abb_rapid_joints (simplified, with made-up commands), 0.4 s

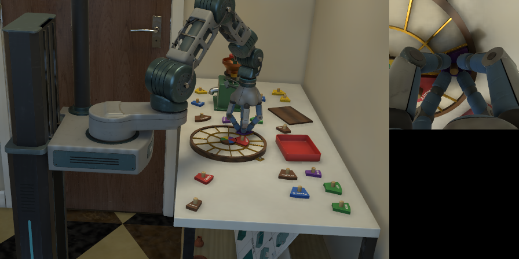R joints -11 -38 35 104 0 40 50, 487 332 41, 1 1 -100, 100 -2 1, 20, tips 0 -19 157, 19 0 157, 0 19 157, -20 0 157. Torso joints 591. Base. Camera 261 -1421 783, 3 92 -40, 100 0 6
MoveAbsJ [-10.7,-38.3,35.4,103.5,0.4,40.2,50.1], v10, fine, tool0;
g_MoveTo 19.7;
Set_thumb [0.0,-19.3,156.8];
Set_index [18.8,0.0,156.8];
Set_middle [0.0,19.4,157.2];
Set_ring [-19.5,0.0,156.8];
Set_torso [590.7];
Set_base [0.0,0.0,0.0];

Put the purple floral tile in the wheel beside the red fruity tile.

MoveAbsJ [-12.9,-38.1,31.4,100.3,0.7,47.9,48.5], v150, fine, tool0;
g_MoveTo 23.2;
Set_thumb [0.0,-20.7,157.7];
Set_index [20.4,0.0,156.9];
Set_middle [0.0,21.7,157.1];
Set_ring [-20.6,0.0,157.8];
